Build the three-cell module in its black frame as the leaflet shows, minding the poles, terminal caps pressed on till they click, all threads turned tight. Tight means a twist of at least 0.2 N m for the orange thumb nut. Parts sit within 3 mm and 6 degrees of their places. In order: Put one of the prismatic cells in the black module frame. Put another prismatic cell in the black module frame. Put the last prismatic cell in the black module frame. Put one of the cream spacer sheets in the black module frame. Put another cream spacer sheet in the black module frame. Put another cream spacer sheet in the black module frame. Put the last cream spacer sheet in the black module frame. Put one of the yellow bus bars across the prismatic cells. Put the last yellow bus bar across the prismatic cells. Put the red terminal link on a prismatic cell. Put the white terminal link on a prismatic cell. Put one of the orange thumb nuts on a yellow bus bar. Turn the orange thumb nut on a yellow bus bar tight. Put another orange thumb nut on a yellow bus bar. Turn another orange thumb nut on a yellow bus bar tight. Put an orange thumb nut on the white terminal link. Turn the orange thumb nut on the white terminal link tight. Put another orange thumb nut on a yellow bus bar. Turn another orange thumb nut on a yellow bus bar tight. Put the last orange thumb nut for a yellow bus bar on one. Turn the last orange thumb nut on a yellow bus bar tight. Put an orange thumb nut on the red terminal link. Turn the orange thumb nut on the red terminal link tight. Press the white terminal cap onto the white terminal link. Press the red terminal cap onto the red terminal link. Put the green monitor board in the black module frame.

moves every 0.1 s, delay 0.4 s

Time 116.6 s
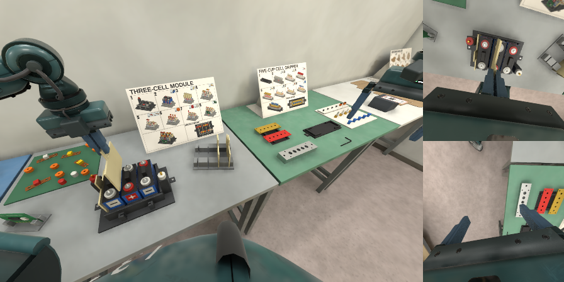C541 R609551324500600500438501579110e629520256 L429569317500600501592499538003e373529268

L500507501500500501500
L500514502499500501500
L500519501
L500520501
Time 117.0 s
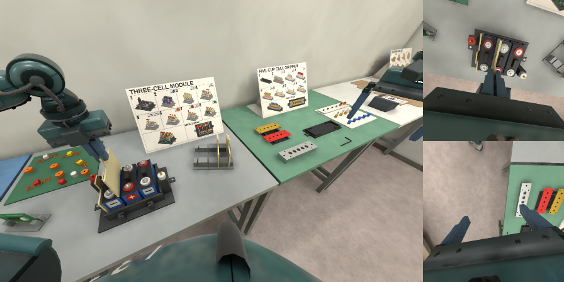C541 R609551324500600500438501579110e629520256 L427573316500600500592500539003e372531266

L499522500
L500522500
L500521500
L500521500
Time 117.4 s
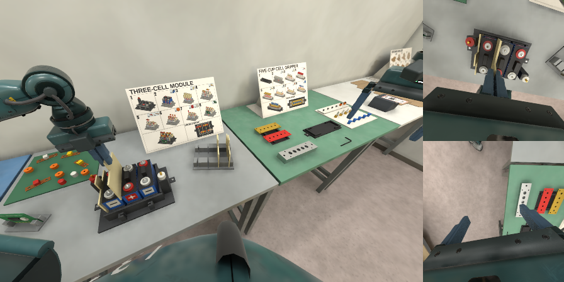C541 R609552324500600500438501579110e629520255 L427579317499600499592501539003e372532266

L500521500
L500521500
L500513500
hold
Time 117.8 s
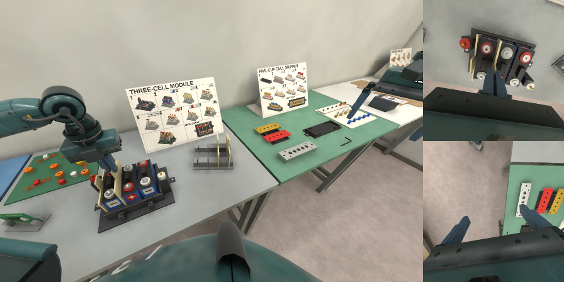C541 R609551324500600500438501579110e629520256 L427588317500600498592501539003e372534266

hold
hold
L500502500500500500511
hold
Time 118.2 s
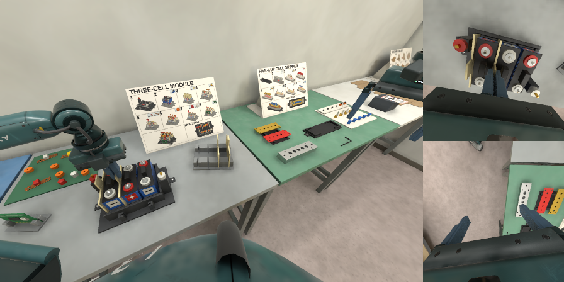C541 R609551324500600500438501579110e629520256 L427595317500600499592501539003e372535266

hold
hold
L501492500
L504478502
L516473509500502500508e508487518
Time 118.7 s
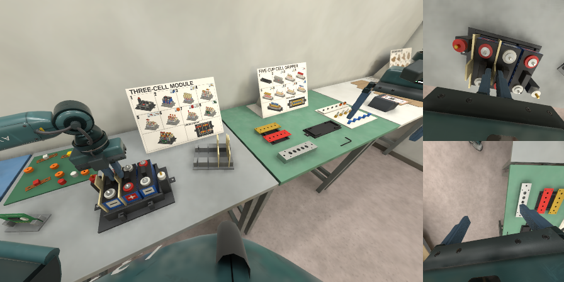C541 R609552324500600500438501579110e629520255 L427595317500600499592501539014e372535266

L534482520500505500500e517481537
L547492527500507500500e528479550
L551497529500507500500e534482551
L552498529500507499500e539486549
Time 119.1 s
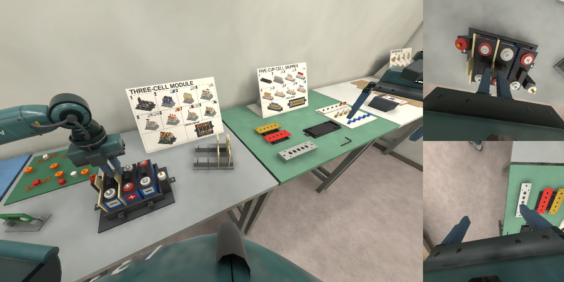C541 R609551324500600500438501579110e629520256 L428589317500600499592501539016e372535267

L552499530501507499500e542488545
L553499530501507499500e544492541
L553499530501507499500
L553499530500508499500
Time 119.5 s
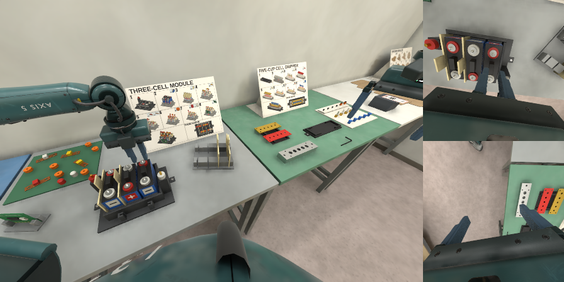C541 R609551324500600500438501579110e629519256 L447585328499600499595501530022e383526285

L551499530500508499500
L551499529501507500500
L552499530501507500500
L551499530501507499500
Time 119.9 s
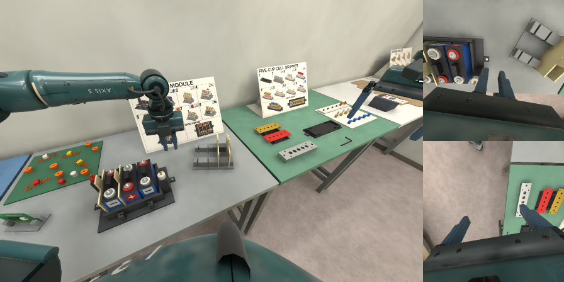C541 R609551324501600500438501579110e629519256 L469585341499600499598501520022e401523303

L551500530501507499500
L545504526501506499500
L533511520501505500500
L518512513
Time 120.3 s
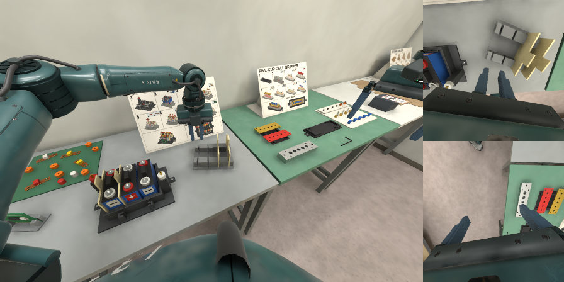C541 R609551324501600500438501579110e629519256 L491584353499600499600501510022e424523314

L506507506
hold
hold
hold
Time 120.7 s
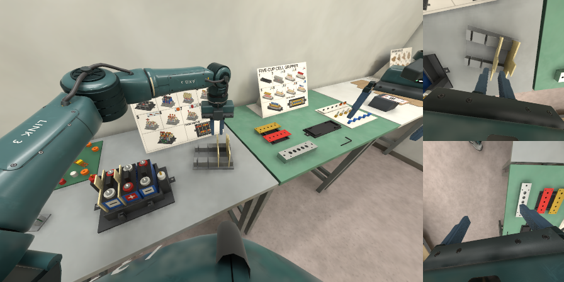C541 R609551324500600500438501579110e629519256 L509587362499600500600501501022e447527317

L499509501500501500500
L498518500
L498522500499501500500
L499518500
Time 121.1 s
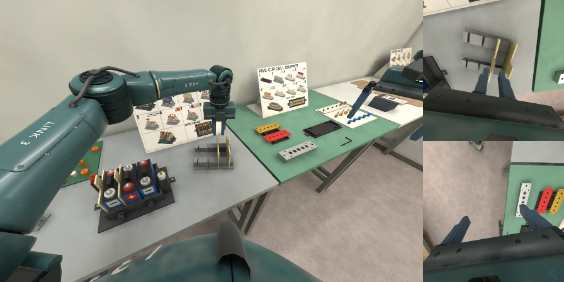C541 R609551324500600500438501579110e629519256 L509588363500600500600500501022e449529317

L500510500
L500504500500500500478
hold
hold
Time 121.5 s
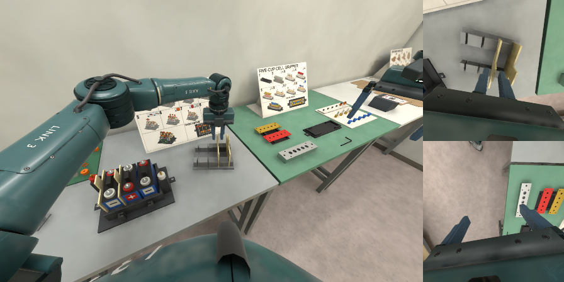C541 R609551324500600500438501579110e629519256 L509595363500600500600500500022e449532318

hold
hold
hold
L499497500
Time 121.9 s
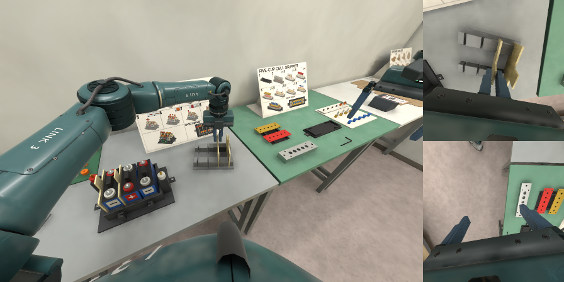C541 R609551324500600500438501579110e629519256 L509596363500600499600500500006e449533318

L499483500
L496468499
L486462492500498501500
L473464484500496501500
L462470477500494500500
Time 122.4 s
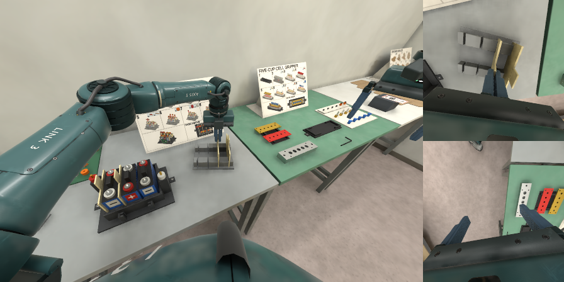C541 R609551324500600500438501579110e629519256 L509596363500600499600500500003e449533318

L455476473500492500500e444480487
L452479471500492500500e444482483
L451479469499492500500e445486479
L451480469499492500500e448490476
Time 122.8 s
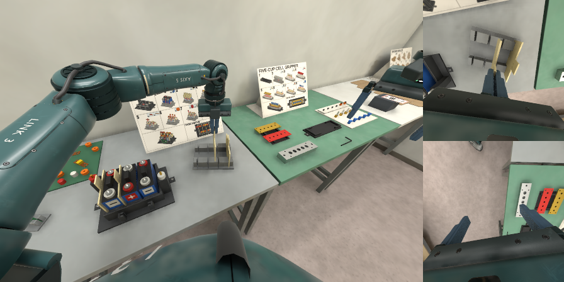C541 R609551324500600500438501579110e629519256 L503582360499600500600501503003e441525317

L450480470499491500500e449494472
L449483469499491500500e451496468
L449486469499492500500
L448491468500492500500
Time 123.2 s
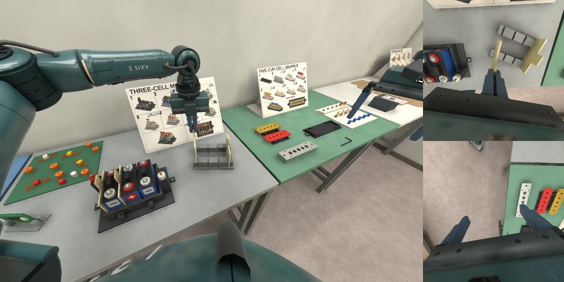C541 R609551324500600500438501579110e629520256 L484573348500600501599500514003e418518310

L448497468500491500500
L452504471499492501500
L457509474499493501500
L471517482499495501500
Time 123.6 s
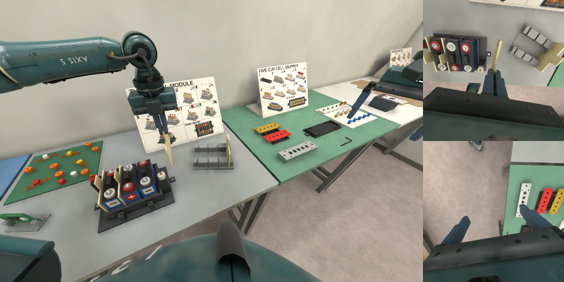C541 R609551324500600500438501579110e629520256 L462566336500600500597500526003e397516297

L486522491
L496516497499499500500
hold
L500500500
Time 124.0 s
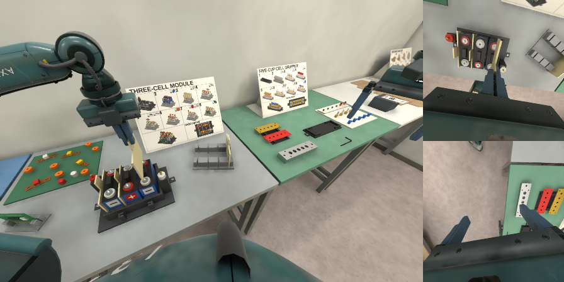C541 R609551324500600500438501579110e629519256 L442567324500600501593500537003e381523281

hold
L500501501
L500507501
L500513501499500500500
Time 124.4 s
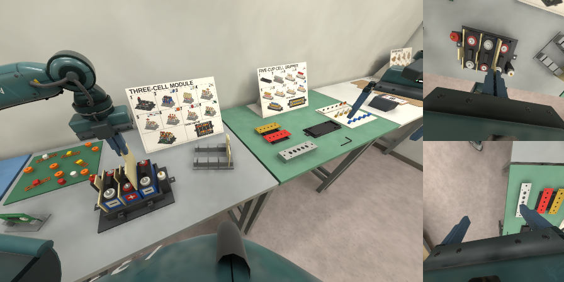C541 R609551324500600500438501579110e629519256 L439573321500600500592500539003e378526277

L499518501
L500521501
L500522500e500502500
L500522499
L500521500
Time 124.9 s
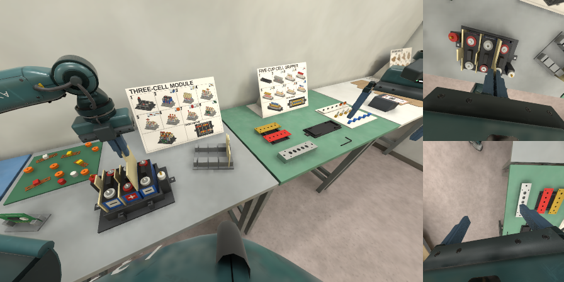C541 R609551324500600500438501579110e629519256 L438575322500600499592500539003e378527277

L500522500
L500522500
L499520500
L500512500
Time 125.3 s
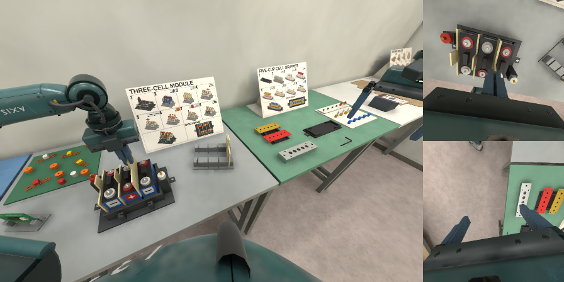C541 R609551324500600500438501579110e629519256 L438584322500600499592500539003e378528277

L500505500
hold
hold
L500502500500500500511
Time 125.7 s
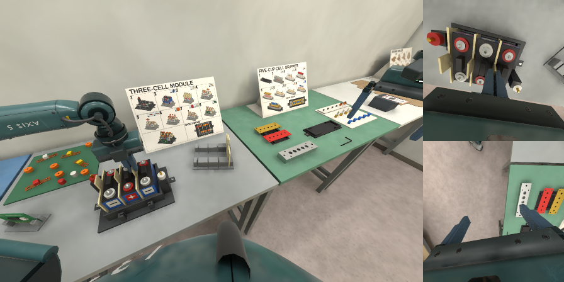C541 R609551324500600500438501579110e629519256 L438594322500600499592500539003e378531278

hold
L500501500
hold
L501492500
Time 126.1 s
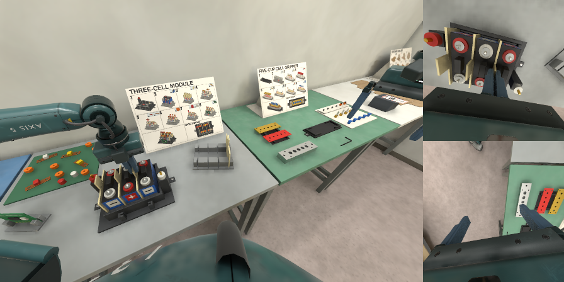C541 R609551324500600500438501579110e629519256 L438594322500600499592500539004e378531278

L504478502
L516474508500502500508
L533482517500505500500
L546491524500507500500
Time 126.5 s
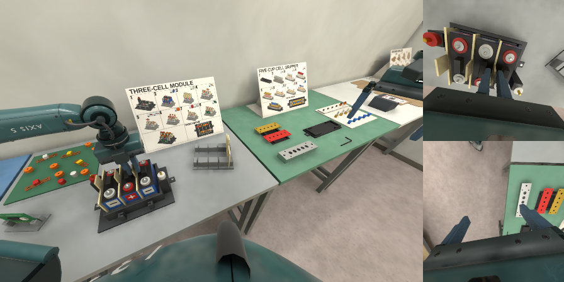C541 R609551324500600500438501579110e629519256 L438595322500600499592500539014e378531278

L552496527500507500500e540485544
L552499526500507500500
L552499526501507500500
L552499526501507499500
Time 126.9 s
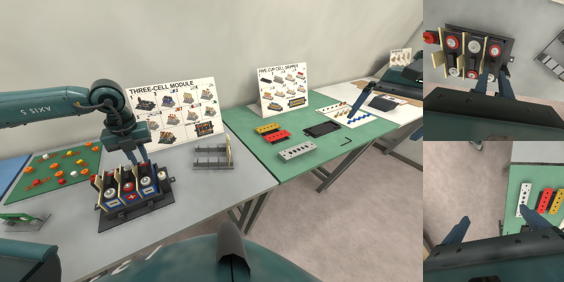C541 R609551324501600500438501579110e629519256 L448586327500600499594500535022e382528284

L552499527501507499500
L552499527500507499500
L552499527500507499500
L551499526501507500500
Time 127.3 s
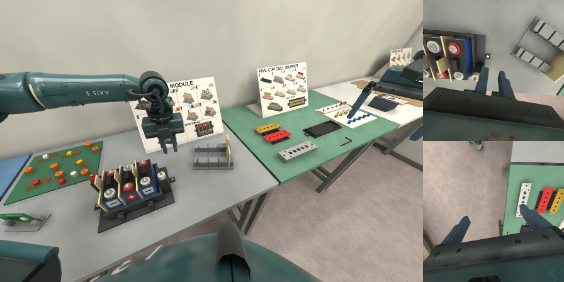C541 R609551324501600500438501579110e629519256 L470585338499600499597501525022e401523302

L551499526501507500500
L551499527501507499500
L551500528501507499500
L545504524501507500500
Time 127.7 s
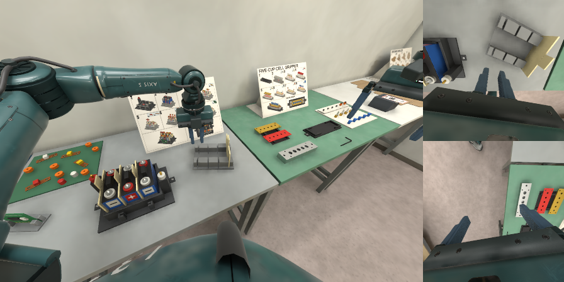C541 R609551324501600500438501579110e629519256 L492585349500600499599500515022e422524313

L533511517501505500500
L519513511
hold
hold
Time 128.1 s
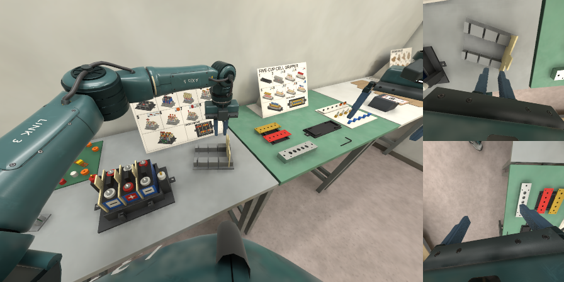C541 R609551324501600500438501579110e629519256 L513584359500600499600500505022e448527317

L499500501
L500500501
hold
hold
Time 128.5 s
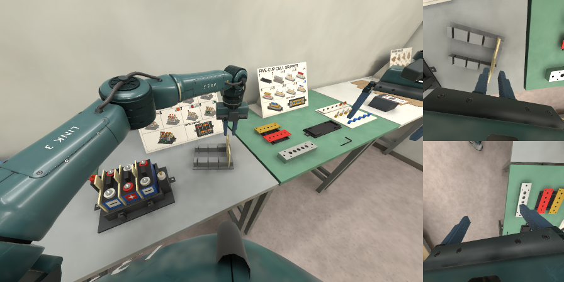C541 R609551324500600500438501579110e629520255 L520588363500600500600500502022e462531316

L499509500500501500500
L498518500500502500500
L498521500
L499518500500501501500
L500511500
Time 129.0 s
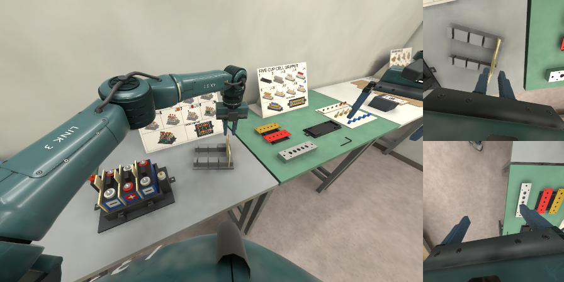C541 R609551324500600500438501579110e629520256 L520588363500600500600500502022e462531316

L501504500500500500478
hold
hold
hold
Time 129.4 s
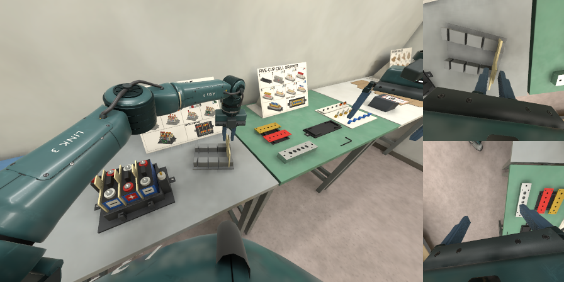C541 R609551324500600500438501579110e629520256 L520596363499600500600501499022e461534316

hold
L499500500
L499497500
L499484500
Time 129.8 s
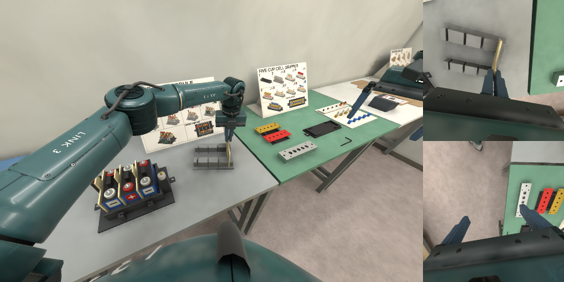C541 R609551324500600500438501579110e629520256 L520596363500600500600500500004e462535316

L497469499
L486463493500498501500
L472465486500496501500
L460472479500494500500e446474500
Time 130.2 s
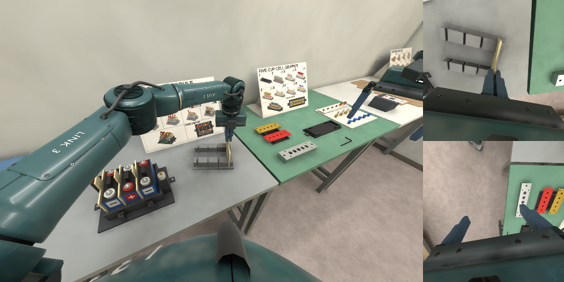C541 R609551324500600500438501579110e629519255 L520595363500600500600500500003e461535316

L453479475499492499500
L450482473499491500500
L449482472499491500500
L450483472500492500500
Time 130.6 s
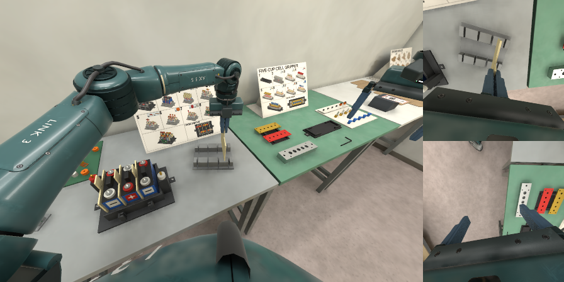C541 R609551324500600500438501579110e629520256 L512581359499600501600500504003e453527317

L449483472500492500500
L450483472499492500500
L448483472499491500500
L448486472499491500500
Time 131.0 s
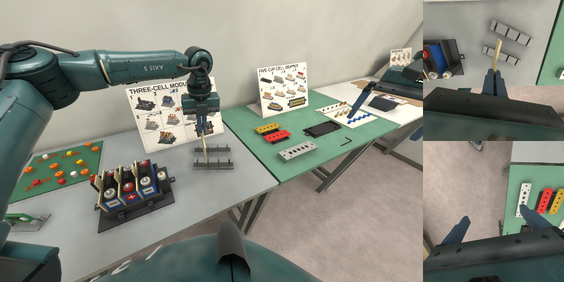C541 R609551324500600500438501579110e629519256 L491574349500600501599500516003e428519313

L449490473499491500500
L453498475499492501500
L460507478500494501500e467508469
L474516486500496501500
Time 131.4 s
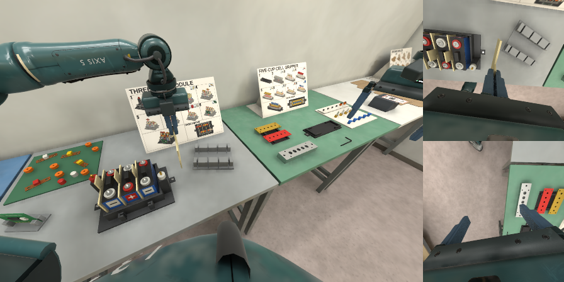C541 R609551324500600500438501579110e629519256 L470567337500600501596499528003e405516303

L489521493
L497516498499499500500
hold
L500500500
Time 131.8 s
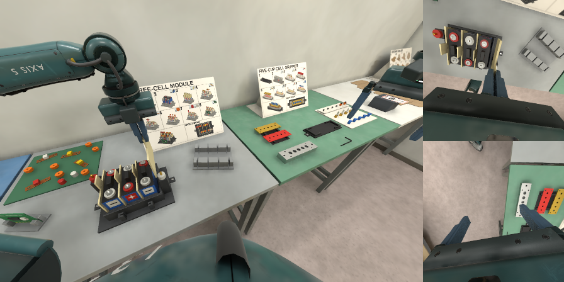C541 R609551324500600500438501579110e629520256 L451567328500600501592499538003e388519290

hold
hold
hold
L500507501
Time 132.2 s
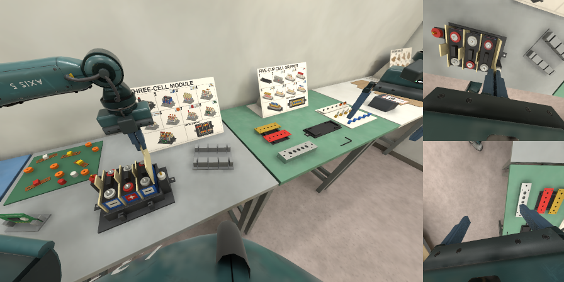C541 R609551324500600500438501579110e629520256 L450573327500600500592500539003e385522287

L500514502499500501500
L500519501
L500521501
L500522499
L500522500
